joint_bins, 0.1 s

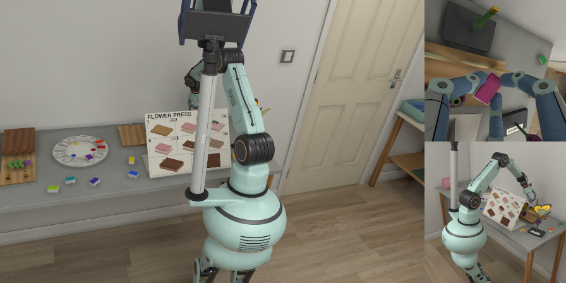R joints -18 40 85 -43 35 139, 652 112 181, 44 -25 -86, -4 -97 25, 25, tips 0 -22 147, 14 8 144, -19 13 147. Torso joints 309. Base. Camera -1130 420 1113, 82 -19 -54, -15 -98 12

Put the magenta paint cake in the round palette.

120 128 129 127 125 124 18 128 128 128 128 128 128 128 128 128 128 128 128 128
